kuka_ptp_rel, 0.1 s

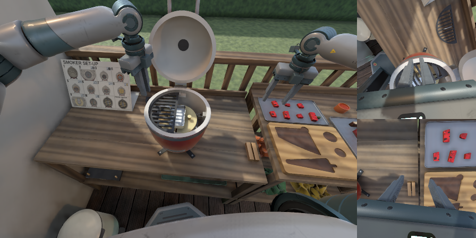R joints 95 76 -96 102 -89 88 51, 526 -530 257, 0 0 -100, -41 -91 0, 73. L joints 95 21 -87 96 95 -94 131, 605 47 326, 0 -1 -100, 83 -55 1, 18. Torso joints 725. Base. Head -9 52. Camera 130 -14 723, 60 -10 -79, -16 -99 0

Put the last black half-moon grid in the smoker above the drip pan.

SET_base({forward 0.0, left -0.2, turn_left -3.17})
